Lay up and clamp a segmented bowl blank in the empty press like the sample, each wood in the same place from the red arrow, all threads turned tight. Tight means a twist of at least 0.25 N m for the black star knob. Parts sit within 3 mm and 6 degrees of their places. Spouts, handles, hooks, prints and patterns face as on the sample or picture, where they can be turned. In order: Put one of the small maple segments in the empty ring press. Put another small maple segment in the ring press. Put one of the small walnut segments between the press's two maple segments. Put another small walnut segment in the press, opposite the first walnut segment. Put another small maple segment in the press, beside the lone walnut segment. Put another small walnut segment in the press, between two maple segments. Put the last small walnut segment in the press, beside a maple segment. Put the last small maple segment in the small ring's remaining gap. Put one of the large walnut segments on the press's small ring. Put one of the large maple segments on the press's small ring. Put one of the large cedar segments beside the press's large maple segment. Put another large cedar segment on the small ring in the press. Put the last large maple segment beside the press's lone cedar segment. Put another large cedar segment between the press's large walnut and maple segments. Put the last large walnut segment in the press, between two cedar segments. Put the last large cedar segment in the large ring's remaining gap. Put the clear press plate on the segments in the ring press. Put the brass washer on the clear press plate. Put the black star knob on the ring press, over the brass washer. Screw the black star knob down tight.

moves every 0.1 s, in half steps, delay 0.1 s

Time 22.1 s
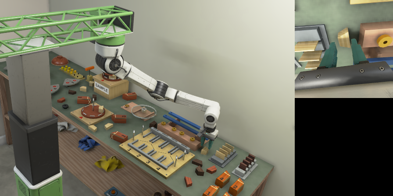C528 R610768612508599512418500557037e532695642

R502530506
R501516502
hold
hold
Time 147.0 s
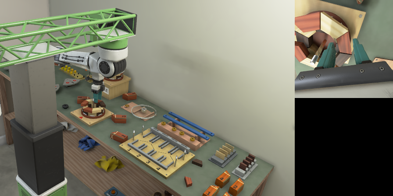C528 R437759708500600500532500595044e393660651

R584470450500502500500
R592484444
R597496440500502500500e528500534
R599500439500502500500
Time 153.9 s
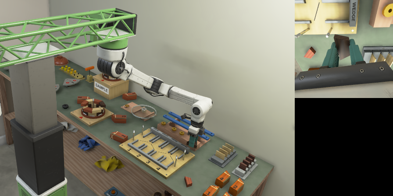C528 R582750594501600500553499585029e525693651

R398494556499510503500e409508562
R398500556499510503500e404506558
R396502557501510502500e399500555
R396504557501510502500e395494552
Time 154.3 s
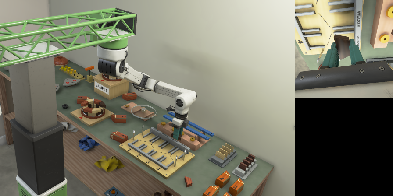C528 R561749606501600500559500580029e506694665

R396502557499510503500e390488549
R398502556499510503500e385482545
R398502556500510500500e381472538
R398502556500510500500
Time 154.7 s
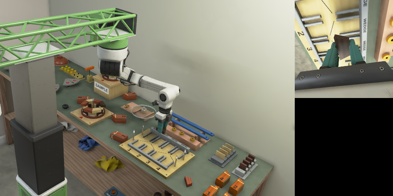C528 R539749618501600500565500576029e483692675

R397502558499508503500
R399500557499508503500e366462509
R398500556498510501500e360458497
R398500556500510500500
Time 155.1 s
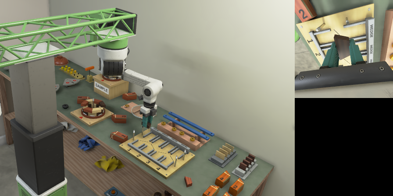C528 R518749631500600500570500571029e455684680

R399500557501510502500
R400500556501510502500
R399500555500508500500
R399500555500508500500e383424449
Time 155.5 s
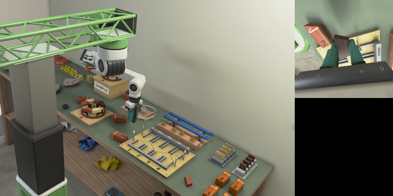C528 R499749641500600500575500567029e427670677

R399500557498510501500e384440429
R399502557498510501500e399446424
R399502557500510500500
R400500556502510499500
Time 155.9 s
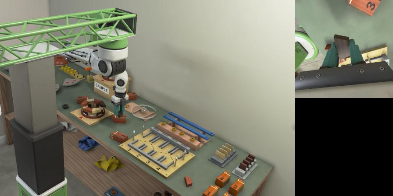C528 R474750655500600499579500561029e403656663

R399500555500510500500
R399500555500510500500
R399500557500510500500
R399500557501510502500e461476439
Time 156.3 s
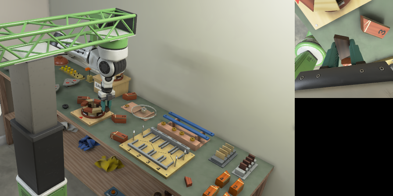C528 R453750667500600500584500555029e391641651

R399500557501510502500e460496435
R400504556500510500500e468506442
R402506555500510500500e473522446
R410510549500508500500e478532457
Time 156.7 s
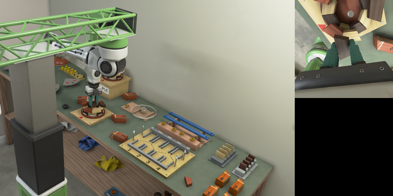C528 R431751679500600499587500549029e384639639

R423516540502508499500e487524475
R449524528503506501500
R472524516501504502500
R488514508
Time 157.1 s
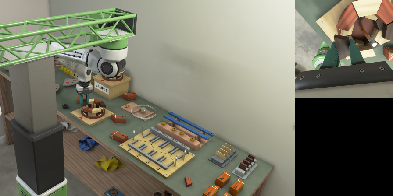C528 R418754686500600500589500545029e381644632

hold
hold
hold
hold
R502510499
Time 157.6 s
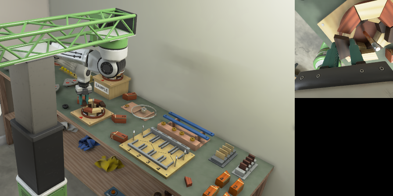C528 R416756687500600500590500544029e381646633

R502522499
R503530501e500540493
R504530502e499548488
R504524502e501534494
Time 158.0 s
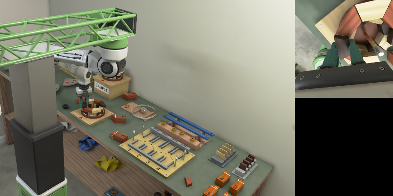C528 R417761687500600500590500544029e381650633

R503516501500500500515
R502508499
hold
hold
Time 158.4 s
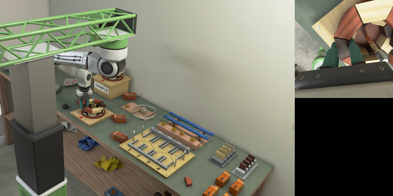C528 R417764687500600500590500544029e382655632

hold
hold
hold
hold
R500480500
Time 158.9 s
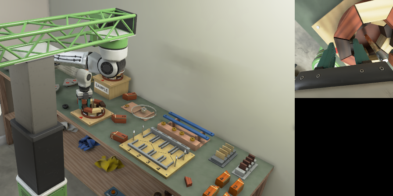C528 R417764687500600500590500544044e382655632

R503460498
R518440488500502500500
R538430474500504500500
R562440455500506500500
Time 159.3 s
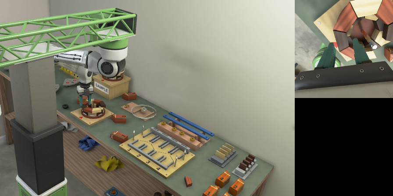C528 R420754686500600500590500544044e381650631

R580464443500506500500e501470509
R590484436e506488520
R591494435499504498500
R592498432499506498500
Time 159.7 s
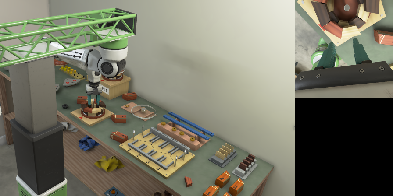C528 R437747673500600500591500540044e381643632

R592500432498506501500
R591502435500506500500
R591502435
R592500432500504500500
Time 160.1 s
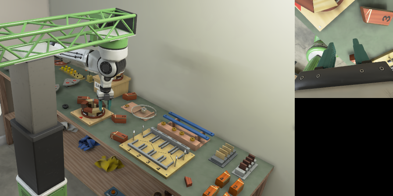C528 R456748659500600500593500536044e385649640

R593500434498506501500
R591502435498506501500
R591502435499506498500e571586558
R592500432e585594553
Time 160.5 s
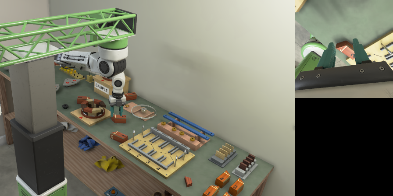C528 R476748645500600500594500533044e395662653

R592500432500504500500e602598554
R591502431500506500500e618598548
R588502430500506500500e626596535
R586500427500506500500e632594519
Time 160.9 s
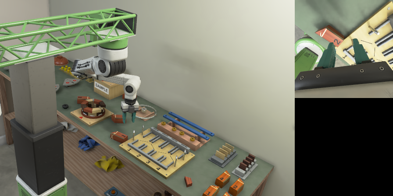C528 R495748631500600500596500529044e416683664

R586500427e643574518
R583502423500504500500e663542529
R581502423500506500500e677516532
R579502421500506500500e682500521
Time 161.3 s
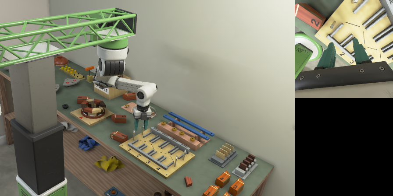C528 R513748615500600500597500526044e447698670

R580500419500506500500e683490505
R579500417499506498500e666496481
R579502417499506498500e648498464
R577502418499506498500e634496452
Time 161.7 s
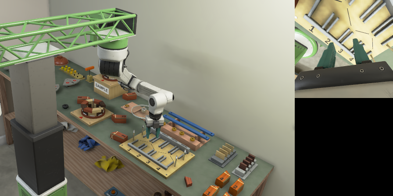C528 R530749598499600500597501522044e485698670

R576500416e618504439
R576500416499504498500
R579500417499506498500
R580502419499506498500
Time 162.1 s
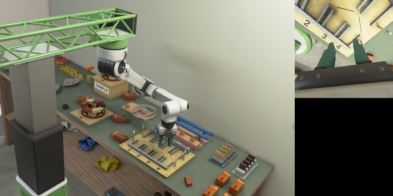C528 R546749580500600500598500519044e511699658

R577502418500506500500
R577502421502506499500
R578506420501506497500
R577518421499506498500e559484420
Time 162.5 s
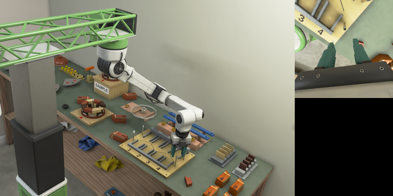C528 R561750565499600500599501516044e529699640

R573530426499506498500e549484423
R560546442
R542556459499504498500
R524554479499504498500
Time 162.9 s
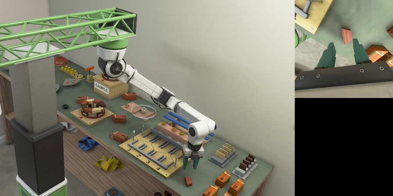C528 R576757548499600500599501512044e539696623

R513542494
R506524501
R503508501499502498500
hold
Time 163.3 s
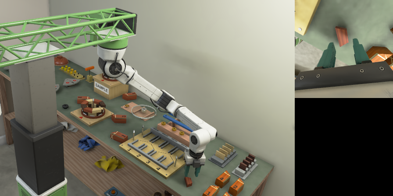C528 R579765546499600500599501511044e539699618

hold
R497514502
R495532503500502500500
R495548506
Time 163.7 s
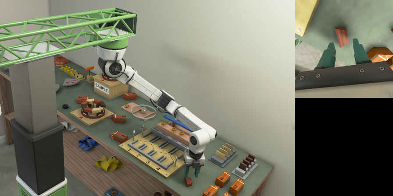C528 R578767546500600500600500510044e539699618

R496554505
R497546502
R497532499
R500516500
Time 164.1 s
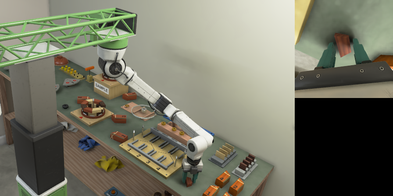C528 R578777547500600500600500509044e536703617

hold
hold
R500498500502500499476
hold
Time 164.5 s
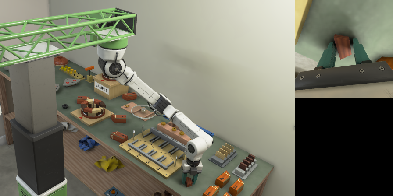C528 R578778547500600500600500509044e535704617

R499500498
hold
R500500500
hold
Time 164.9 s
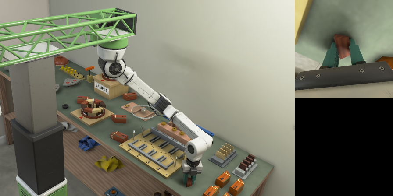C528 R578778547500600500600500509030e535704616

hold
hold
R500482500e507490507
R500460500500498500500e512484514
R497432502498486501500e509482520
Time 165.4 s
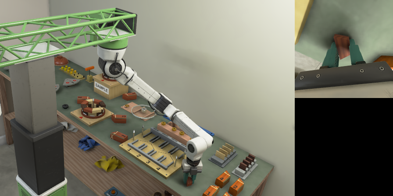C528 R578776547500600500600500509029e536703617

R491414508498472501500e504484527
R480408521500464500500e498486536
R468414534500462500500e489492544
R453430549501462502500
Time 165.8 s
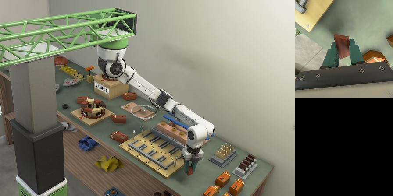C528 R575758550501600500596499529029e537700623

R441450562501460502500
R434472570501460502500e450510573
R430486575501462502500e452496582
R428496576501462502500e452484586
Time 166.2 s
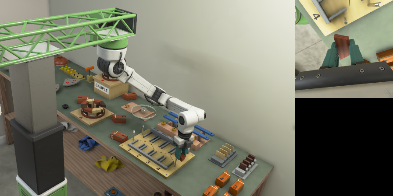C528 R563749564501600500583499555029e529701636

R428500576501462502500e441488584
R428502576499462503500e436482580
R428502579499462503500e424486576
R428502579501462502500e409496569
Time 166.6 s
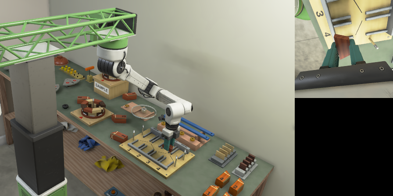C528 R548749580501600500565500576029e517698654

R428502576501460502500e398504560
R428502576500460500500e389500554
R428502576500462500500e382492551
R428500576499462503500
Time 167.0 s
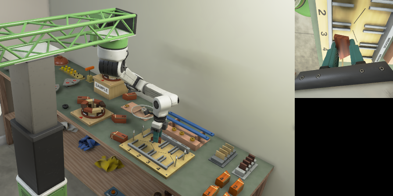C528 R532749596501600500540500592029e495698667

R430500575499462503500
R430500575500462500500
R431500576500462500500
R430500575501462502500
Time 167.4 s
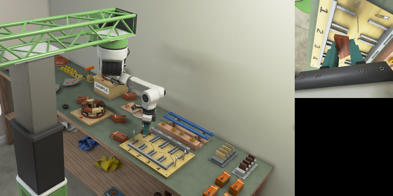C528 R517749612501600500513500599029e468693676

R428502576501462502500
R428500576500462500500e356454480
R431500576500462500500e358456466
R431500576500462500500e372450459
